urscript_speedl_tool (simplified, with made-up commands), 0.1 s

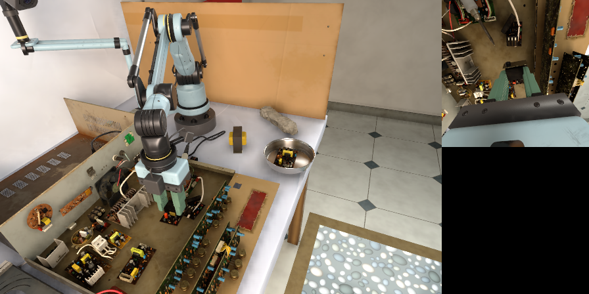R -144 458 428, -1 100 0, 94 1 -34, 33. Camera 557, -4 58 81, 100 7 0

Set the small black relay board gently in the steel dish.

speedl(in_tool([0.137, 0.100, -0.097, 0.14, 0.07, -0.03]), a=5)
rq_move(181)
